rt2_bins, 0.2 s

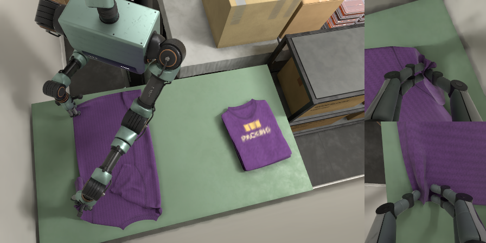R 260 -206 17, -3 10 -99, 79 61 4, 20, tips 0 -18 143, 12 18 145, -12 18 145. L 681 34 73, 32 -34 -88, -8 -94 33, 1, tips 0 9 144, 12 -10 146, -12 -9 146. Base. Camera 618 385 1364, -34 -3 -94, -30 95 8

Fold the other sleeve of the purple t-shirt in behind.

0 129 129 128 128 128 128 221 128 129 128 128 127 127 128 127 128 128 128 128 128 128 128 255 128 128 128 128 128 128 128 128 128 128 128 128
